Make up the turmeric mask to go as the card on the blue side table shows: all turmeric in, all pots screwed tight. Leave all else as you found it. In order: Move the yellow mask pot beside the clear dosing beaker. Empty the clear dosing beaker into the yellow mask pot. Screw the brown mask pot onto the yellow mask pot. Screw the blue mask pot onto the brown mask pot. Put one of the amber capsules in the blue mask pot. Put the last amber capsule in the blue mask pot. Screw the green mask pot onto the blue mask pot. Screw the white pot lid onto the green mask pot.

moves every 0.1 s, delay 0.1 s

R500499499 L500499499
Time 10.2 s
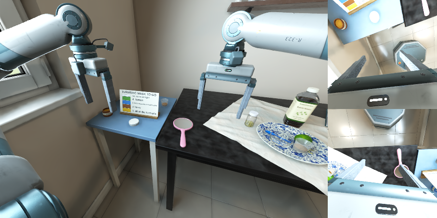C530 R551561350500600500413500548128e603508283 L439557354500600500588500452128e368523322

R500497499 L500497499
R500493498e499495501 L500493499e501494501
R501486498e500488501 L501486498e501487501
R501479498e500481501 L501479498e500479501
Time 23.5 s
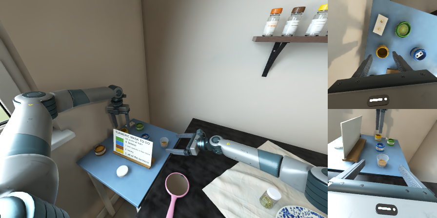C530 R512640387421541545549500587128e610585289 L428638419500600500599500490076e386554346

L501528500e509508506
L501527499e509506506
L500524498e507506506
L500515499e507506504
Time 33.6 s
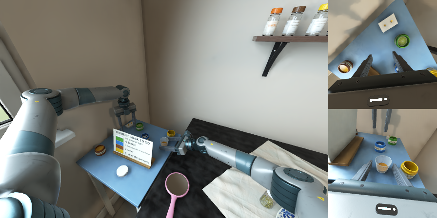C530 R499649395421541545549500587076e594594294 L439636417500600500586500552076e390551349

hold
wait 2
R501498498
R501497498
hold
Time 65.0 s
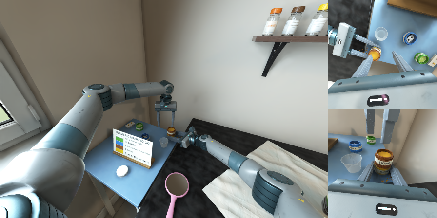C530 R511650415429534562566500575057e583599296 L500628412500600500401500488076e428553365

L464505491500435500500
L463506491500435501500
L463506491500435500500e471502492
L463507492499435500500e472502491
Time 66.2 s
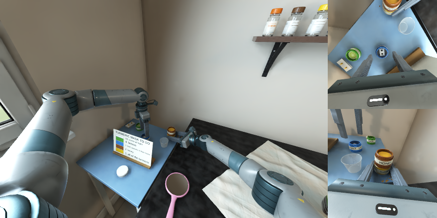C530 R511650415429534562566500575057e583599296 L468636406500600500548500412076e401555355

hold
L500508499
L500517500
L500525500
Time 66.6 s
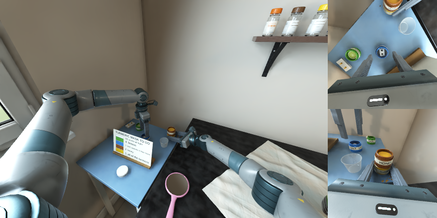C530 R511650416429534562566500575057e583599296 L468638406500600500548500412076e401556355

L500526500
L501525499
L500522499
L501514499
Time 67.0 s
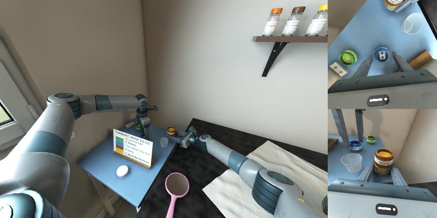C530 R511650415429534562566500575057e583599296 L468647406500600500548500412076e402559356

L500506499
hold
hold
L500499499500500500460
L500499499500500500460
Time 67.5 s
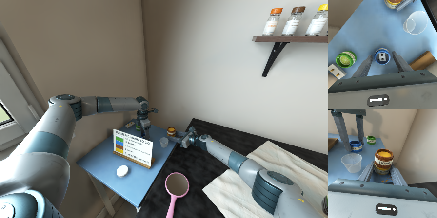C530 R511650415429534562566500575057e583599296 L468650406500600500548500412076e402561356

L501499499500500500460
L501498498500500500490
L501498498500500500490
L500498499500500500490
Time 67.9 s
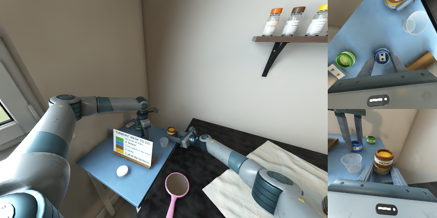C530 R511650415429534562566500575057e583599296 L468650406500600500548500412057e402561356

L500496499
L501486499500498500500
L503474499500494500500
L511466501500479501500e509487505
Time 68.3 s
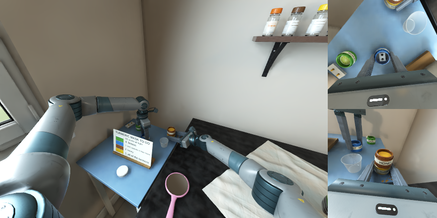C530 R511650415429534562566500575057e583599296 L468648406500600500548499413057e402560356

L521466503500461501500e518486508
L529471505500447501500e527488512
L532477505500440500500e530490513
L533480505500437500500e529491511
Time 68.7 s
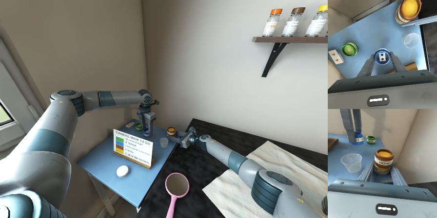C530 R511650416429534562566500575057e583600296 L474638407500600500579500438057e406556358

L533481505500436500500e531491511
L533482505501436500500e531492510
L533482505501436500500e532494510
L532482505501436500500e532494509
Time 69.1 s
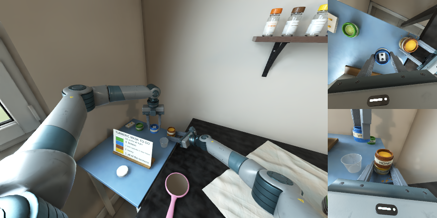C530 R511650415429534562566500575057e583599296 L487630410500600500598500521057e419551362

L533481506500436499500e533492508
L533481505500436499500e533492507
L533481505500436500500e535491506
L531483505501438500500e535492506
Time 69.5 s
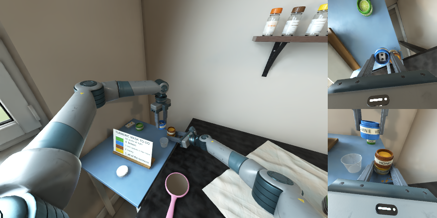C530 R511650415429534562566500575057e583599296 L499624412500600499554500584057e430548365

L529484504501444500500e532491504
L519488502501462500500
L509493501
L502498499
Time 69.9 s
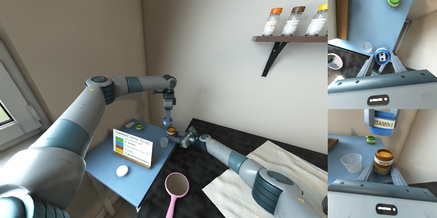C530 R511650415429534562566500575057e582599296 L508619413500600500496500600057e437545365

hold
L500499498500500500500
L501500499500499500500
L507506499500494500500
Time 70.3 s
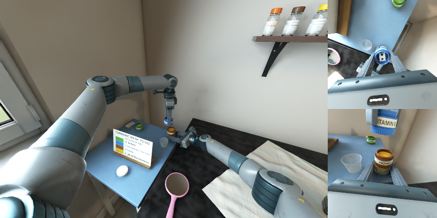C530 R511650415429534562566500575057e583599296 L508619413500600500494500600057e437545365

L512514499500489500500
L515521499500487500500
L513524499500488500500
L508522499
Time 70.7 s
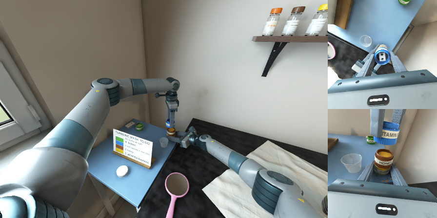C530 R511650415429534562566500575057e583599296 L512626414500600500480500598057e442548366

L503519499
L501515499501499500500
L500512498
L501507498
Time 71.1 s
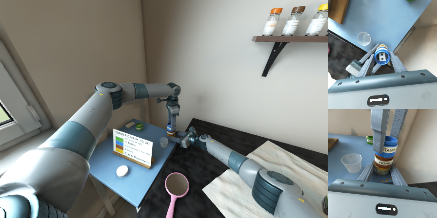C530 R511650415429534562566500575057e583599296 L513633414500600500477500597057e443552366

hold
hold
hold
hold
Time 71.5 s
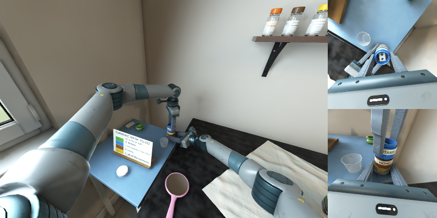C530 R511650415429534562566500575057e583599296 L513633414500600500477500597057e443552367

hold
L500501499500523500500
L500501499500546500500e502504500
L500501498500562500500
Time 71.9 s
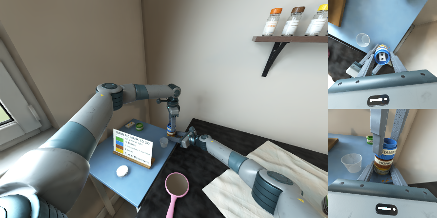C530 R511650416429534562566500575057e583599296 L513633414500600500500500600057e443553367

L500501498500566500500e504503501
L500501498500566500500
L500501498500567500500
L500501498500567500500e503506501
